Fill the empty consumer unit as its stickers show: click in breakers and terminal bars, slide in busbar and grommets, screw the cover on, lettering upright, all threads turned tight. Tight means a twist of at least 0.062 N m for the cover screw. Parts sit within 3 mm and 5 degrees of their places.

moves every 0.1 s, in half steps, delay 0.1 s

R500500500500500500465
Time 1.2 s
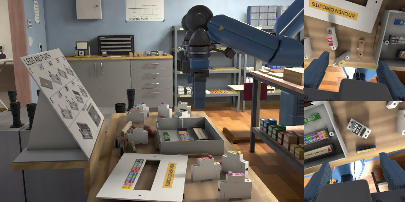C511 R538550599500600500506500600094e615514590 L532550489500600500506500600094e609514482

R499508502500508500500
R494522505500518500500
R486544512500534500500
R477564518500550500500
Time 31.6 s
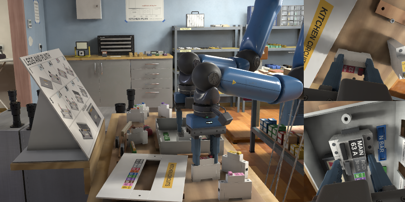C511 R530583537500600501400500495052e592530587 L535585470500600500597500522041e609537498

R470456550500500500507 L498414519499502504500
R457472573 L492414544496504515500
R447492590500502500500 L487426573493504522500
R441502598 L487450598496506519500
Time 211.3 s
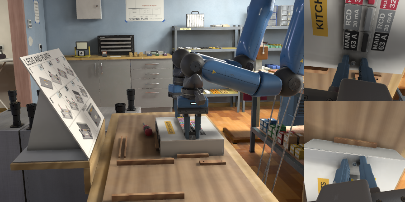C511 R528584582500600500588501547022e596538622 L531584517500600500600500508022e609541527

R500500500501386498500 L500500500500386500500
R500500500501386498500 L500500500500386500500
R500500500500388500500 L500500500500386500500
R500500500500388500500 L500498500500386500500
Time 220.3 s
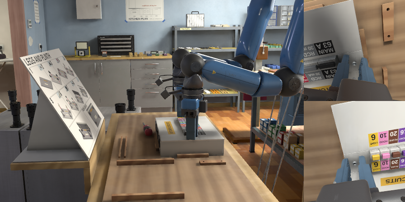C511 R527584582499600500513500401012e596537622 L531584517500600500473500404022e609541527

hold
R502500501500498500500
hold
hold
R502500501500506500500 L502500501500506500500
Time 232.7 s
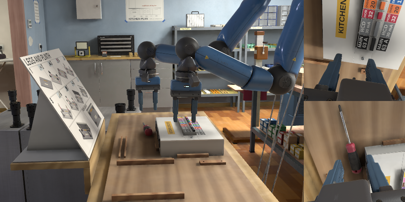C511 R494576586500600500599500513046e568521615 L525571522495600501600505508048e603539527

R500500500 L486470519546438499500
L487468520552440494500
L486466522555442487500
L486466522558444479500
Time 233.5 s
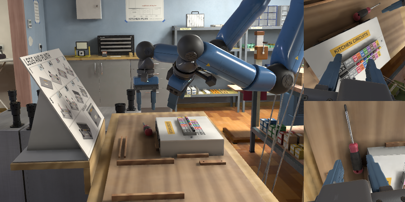C511 R493576586500600500599500515046e567520615 L518556531486577563547449572048e598537519

L496480509525464464500
L494480508525462464500
L486476509527448468500
L480470510526432475500
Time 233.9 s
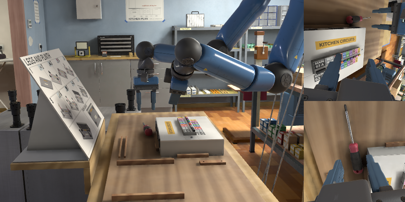C511 R493576586500600500599500515046e567521615 L517552532487566574507426567048e596536517

L477468508526426489500
L476470505520430503500
L483484502514448508500
L490500503508468509500
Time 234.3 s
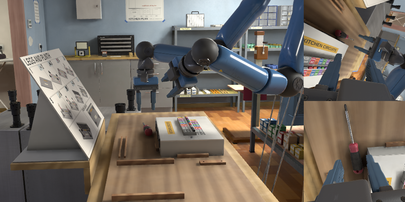C511 R493576586500600500599500515046e567520615 L512545534454555570469416545048e609540521

L494506501504484505500
hold
hold
L500500500500500500500
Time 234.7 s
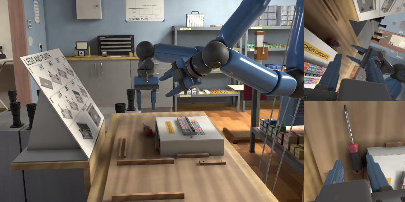C511 R493576586500600500599500515046e567520615 L510545534441550564466413537048e615542524

R502500501
R502512501
R499530502
R496550505
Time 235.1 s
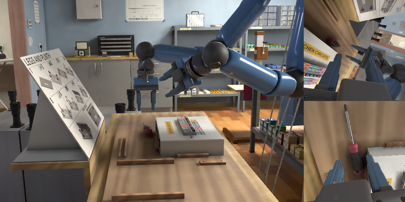C511 R493577586500600500599500515046e567521615 L510545534441550564466413537048e615542524

R496562505
R498562503
R498554503
R499544502
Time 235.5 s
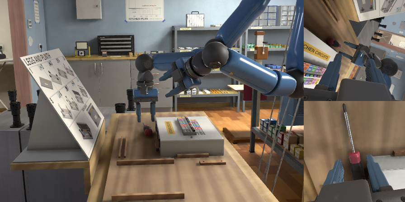C511 R492590587500600500599500515046e566519615 L510545534441550564466413537048e615542524

R500532500
R503518500
hold
hold
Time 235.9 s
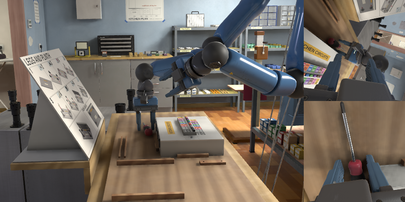C511 R492598587500600500599500515046e564517615 L510545534441550564466413537048e615542524

R500498500500500500460
R500500500500500500460
R500500500500500500460
R500500500
hold
R500500500500500500468
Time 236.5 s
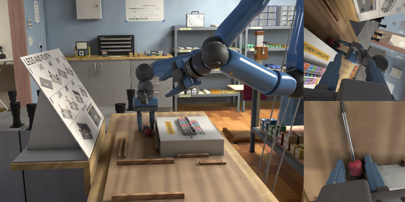C511 R492598587500600500599500515032e564517615 L510545534441550564466413537048e615542524

hold
hold
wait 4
R500484490494494501500 L496500512
R500466477488484499500 L491500526
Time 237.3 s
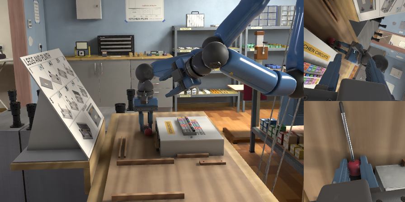C511 R492598587500600500599500515024e564517615 L510545534441550564466413537048e615542524

R500442460481474496500 L485500539
R499422444474466491500 L484498548
R501408436470460487500 L486498542
R502400431468456483500 L490500530
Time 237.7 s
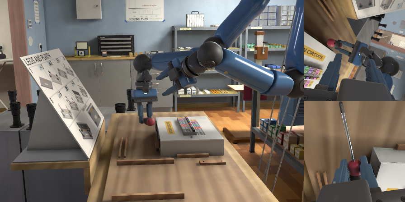C511 R492586579504599487594500533024e564517615 L507545542441550564466413537048e615542526

R502402434470458483500 L494500515
R502410441475462484500 L499500504
R504432455481470486500
R503454472487480490500
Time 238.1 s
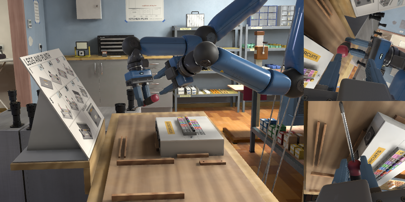C511 R492565565523593470579500561024e553504611 L506546547441550564466413537048e614542526

R502476487
R501492498498498499500
hold
hold
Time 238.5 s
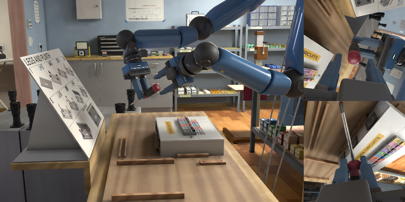C511 R493559561530590467573500568024e549497609 L506546547441550564466413537048e614542526

B499500500
B493498500
B480494500
R504496501 B466491500
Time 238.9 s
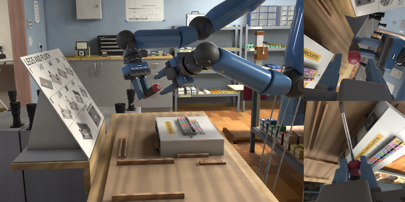C511 R493560561530589467573500568024e550497609 L506546547441550564466413537048e615542527

B454488500
B447486500
B443484500
B445485500
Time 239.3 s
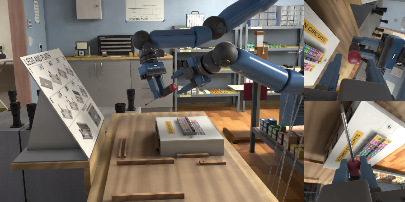C511 R511559567530589467573500568024e568496615 L525546553441550564466413537048e633542532

B450487501
B459489501
B470492500
B483495500
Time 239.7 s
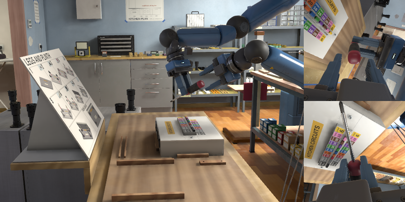C511 R535559574530590467573501568024e591497622 L549545560441550563466413537048e656542540

hold
hold
hold
hold
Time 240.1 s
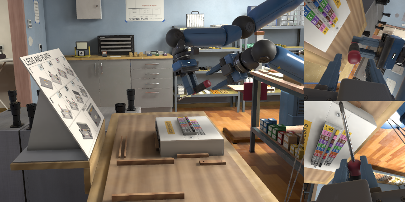C511 R539559576530590467573501568024e595497624 L553545562441550563466413537048e661542541

hold
hold
hold
hold
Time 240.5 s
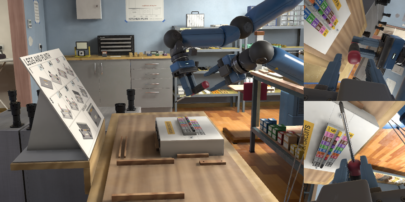C511 R538559576530589467573500568024e595496623 L552546561441550564466413537048e660542541

hold
hold
L489510512
L478518526
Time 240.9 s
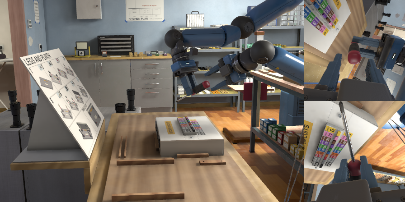C511 R539559576530589467573500568024e595497624 L552546561441550564466413537048e661542541

L469524537
L463528542
L464528538
L472522527
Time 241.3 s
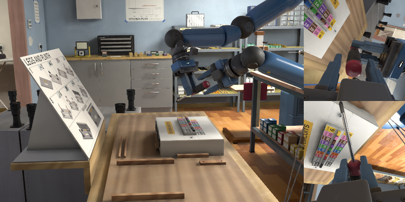C511 R539559576530590467573501568024e595497624 L545551569441550564466413537048e657541542

L486512515
hold
L503498500
L502498501500500500460
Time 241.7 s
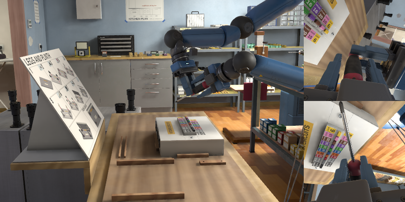C511 R539559576530589467573500568024e595497624 L541554573441550564466413537048e654541543

L500498500500500500460
L499500502500500500460
hold
hold
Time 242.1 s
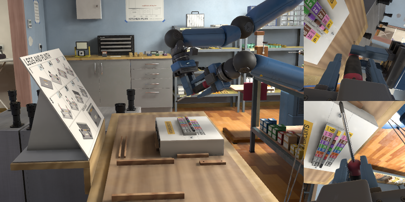C511 R539559576530590467573501568024e595497624 L541554573441550564466413537048e654541543

L503498500500500500464
L503498500
hold
hold
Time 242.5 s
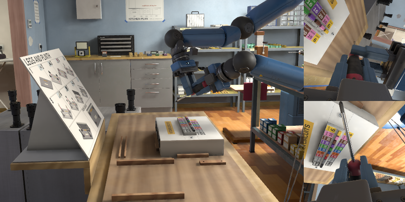C511 R539559576530589467573501568024e595497624 L541554573441550563465413536027e654541543

hold
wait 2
R502498501500500500522
hold
hold
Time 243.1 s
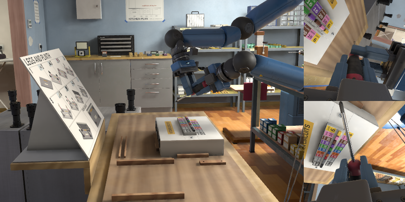C511 R539559576529589466573501568026e596497624 L541554573441550563466413536027e654541543

hold
hold
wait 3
R500500500
hold
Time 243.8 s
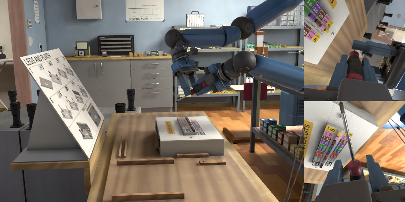C511 R539559576530589467573501568046e596497624 L541554573441550564466413537027e654541543

hold
hold
R499492502
R494476508
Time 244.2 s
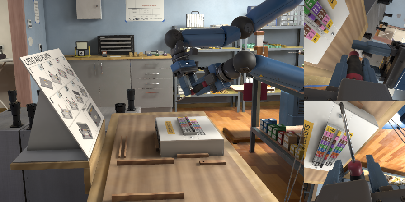C511 R539559576530589467573501568046e595497624 L541554573441550564466413537027e654541543

R490464513 L498498493497492498500
R488462516 L494496481495482494500
R490462533 L492496464490466487500
R494460561 L487494445484448478500
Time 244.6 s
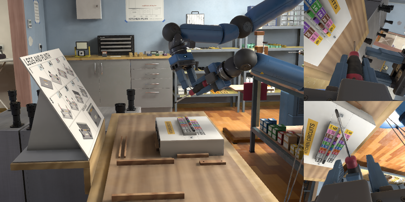C511 R536552579530590467573501568046e594496625 L540554570437554556459416535027e655541543

R500474580498500506500 L485492436485440474500
R506496582494500518500 L487490438490440473500
R510510580491500526500 L489492439493442472500
R514514588492500527500 L491490433494436468500
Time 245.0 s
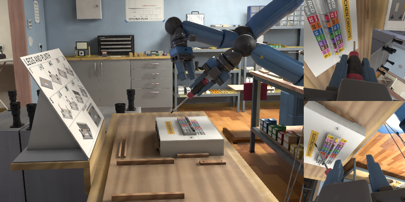C511 R536548596521591464573510568046e599507634 L537553556433571521431430518027e652540544

R514514604494500528500 L492490424499426462500
R516516615497500528500 L493488417506418459500
R517518620501500526500 L493488417511416458500
R518516616504500521500 L493486422520414460500
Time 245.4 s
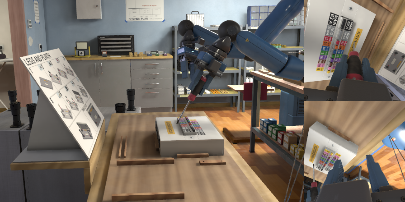C511 R540551620501592460569528567046e613523647 L536551539455588489416453471027e637535545

R516514608506502515500 L494484425525414464500
R514512588507502510500 L495484431527420470500
R511508561507500508500 L495486441528428479500
R508504536505500504500 L493488452525442486500
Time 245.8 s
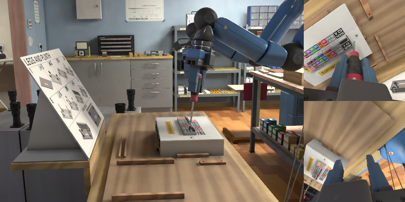C511 R543554642490593464566533567046e622530656 L534548523488599489444484419027e616522539

L494490468518460496500
R500500503 L498494483510476500500
L499496494504490501500
L500498500
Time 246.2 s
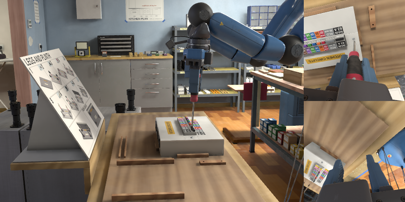C511 R544554645489593465566533568046e624531657 L533546517494600498468496405027e610515532

hold
hold
hold
hold
R501498498 L503498500
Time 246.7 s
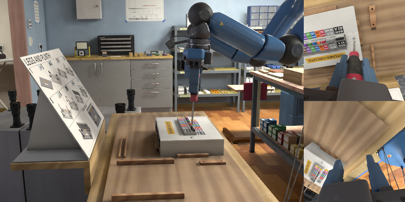C511 R544554645489593465566533568046e624531657 L533546517493600499468496405027e610515532

hold
hold
L500500500
hold
L500500500501500498500
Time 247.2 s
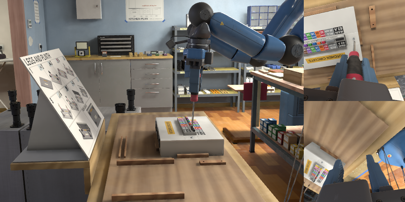C511 R544554645489593465566533568046e624531657 L533546517493600499468496405027e611515532

L493504500503500492500
L486512499502500487500
L489516502
L496516502
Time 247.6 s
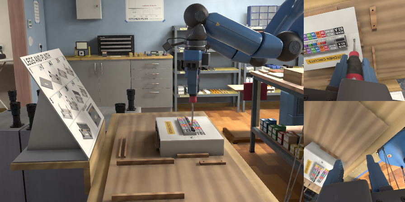C511 R544554645489593465566533568046e624531657 L531548517499600500468500405027e607512531

L502514501500500500500
R503498500 L503510500
L503508500
L500508500
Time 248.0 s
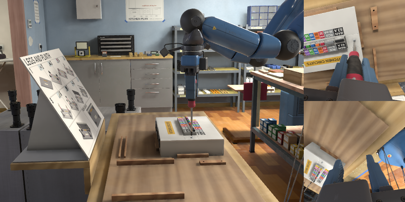C511 R544554645489593465566533568046e624531657 L531551517500600500468500405027e607511532

L500508500
L500506500
hold
hold
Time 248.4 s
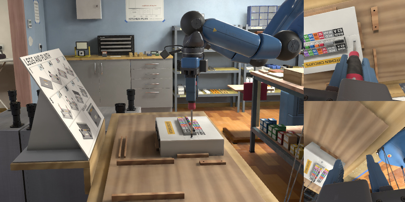C511 R544554644489593465566533568046e624531657 L531552517500600500468500405027e607512532

L500504500500520500500
L500504500500544500500
L500504500500566500500
L500500500500488500500
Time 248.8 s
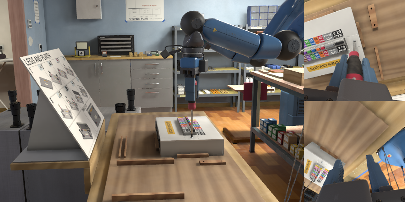C511 R544554645489593465566533568046e624531657 L531552517500600500453500412027e607512532

hold
hold
hold
hold
L500502500500514500500
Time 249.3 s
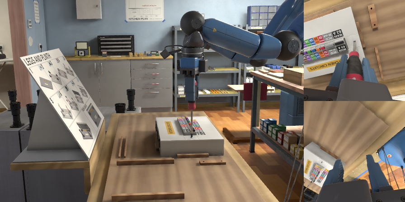C511 R544554644489593465566533568046e624531657 L531552517500600500458500409027e607512532

L500504500500528500500
L500504500500534500500
L500504500500532500500
L498504499500520500500
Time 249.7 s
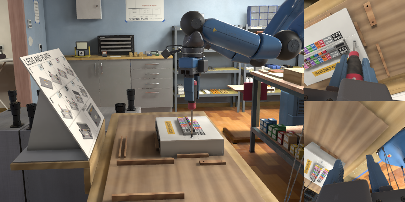C511 R544554645489593465566533568046e624531657 L531552517500600500443500418027e607512532

L500504497500510500500
hold
L500504500
L500504500499500502500
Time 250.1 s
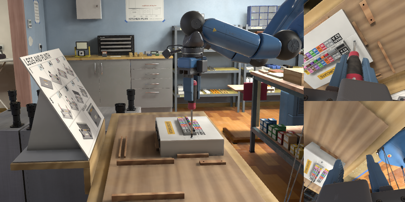C511 R544554645489593465566533568046e624531657 L531552517500600500436501423027e607511531

L500502500499496502500
L500502500500490500500
L498500499500486500500
L498498499500488500500
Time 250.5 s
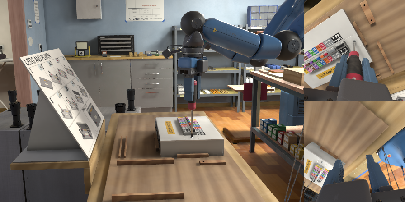C511 R544554645489593465566533568046e624531657 L531552517500600500439500421027e607512532

L501488498500492500500
L501478498
L500472500499500502500
L502474504
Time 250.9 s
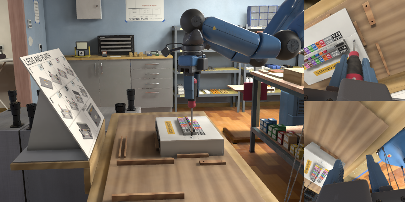C511 R544554644489593465566533568046e624531657 L531550517500600500444500417027e607511531

L500484517500502500500
L498494533
L497498558500504500500
L495498579500506503500
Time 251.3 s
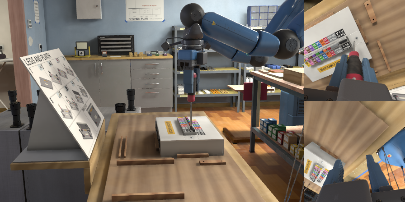C511 R544554644489593465566533568046e624531657 L531547521500600500443500418027e606511533

L495498596500508503500
L495496606502508501500
L497496610501508498500
L496498612500510497500
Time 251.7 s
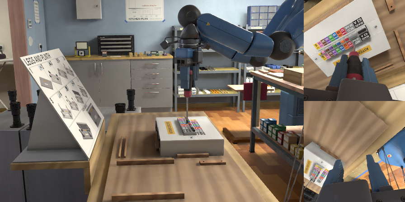C511 R544554644489593465566533568046e624531657 L529546541498600500439499421027e606512543

L494498611500510497500
L494496608500508500500
L494496598502508501500
L498498586502506501500
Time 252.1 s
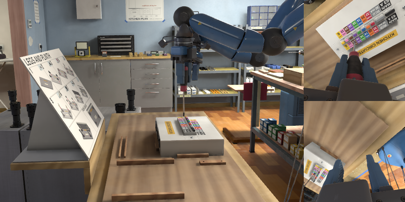C511 R544554644489593465566533568046e624531657 L528546566500600500434500425027e604509555

L497498563500504500500
L499498542500504500500
L500498520
hold
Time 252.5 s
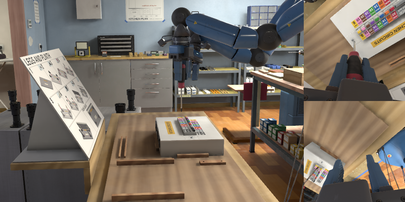C511 R544554645489593465566533568046e624531657 L528546581500600500431500428027e603505562

hold
hold
hold
L502506501
